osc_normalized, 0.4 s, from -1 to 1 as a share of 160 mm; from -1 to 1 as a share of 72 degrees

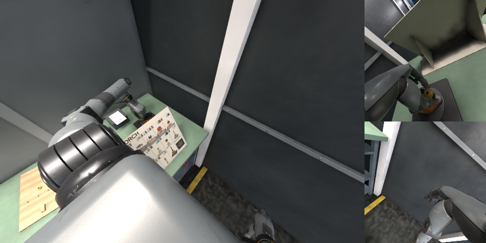R 293 -197 834, 1 1 -100, 100 0 1, 96, tips 17 -13 122, 29 106 123, 6 107 125, -18 107 121. L 339 616 904, 2 -2 -100, -31 95 -3, 9, tips 17 -28 123, 25 -63 125, 6 -44 67, -13 -42 60. Base. Head 40 52. Camera 108 48 1545, 48 40 -78, 64 -77 0

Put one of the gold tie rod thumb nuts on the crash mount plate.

[0.000, 0.000, 0.000, 0.000, 0.000, 0.000, -1.00, 0.000, 0.000, 0.000, 0.000, 0.000, 0.000, 0.000, 0.000, 0.000, 0.000, 0.000, 0.000, 0.000, 0.000, 0.000, 0.000, 0.000, 0.000, 0.72, -0.008, 0.050, 0.007, 0.001, -0.049, 0.008, 0.000, 0.000, 0.000, 0.000, 0.000, 0.000, 0.000, 0.000, 0.000, 0.000, 0.000]
